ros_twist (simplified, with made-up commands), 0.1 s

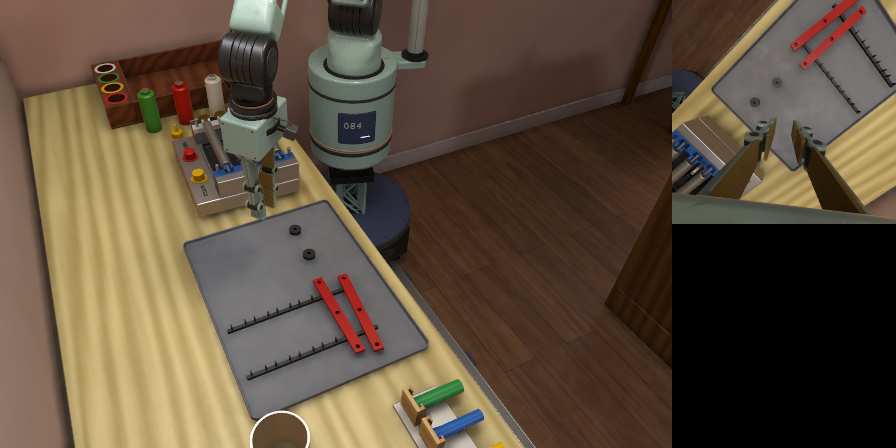R 754 -298 168, -1 -1 -100, 86 -51 -1, 32. Base. Camera 1701 -249 980, -73 8 -68, 11 99 0

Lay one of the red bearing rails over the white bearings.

twist: {linear: {x: 0.189, y: 0.136, z: -0.044}, angular: {x: 0.00, y: -0.02, z: -0.63}}
gripper: {position: 0.032}
cmd_vel: {linear: {x: 0.000, y: 0.000}, angular: {z: 0.00}}
